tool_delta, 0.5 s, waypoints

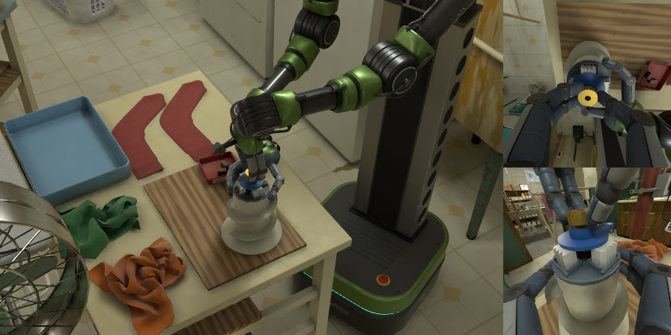R -5 1152 1108, -23 17 -96, -97 0 24, 81, tips 0 -50 145, 12 48 145, -12 49 146. L -7 1082 1102, 6 100 -1, -44 3 90, 18, tips 0 21 144, 12 -13 145, -12 -15 146. Base. Camera 1309, 0 70 72, 100 0 0

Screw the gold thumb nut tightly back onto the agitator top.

R497500500500500500485t500525498i500480499m500480499 L500500500498499439508t500503500i500496500m500497500
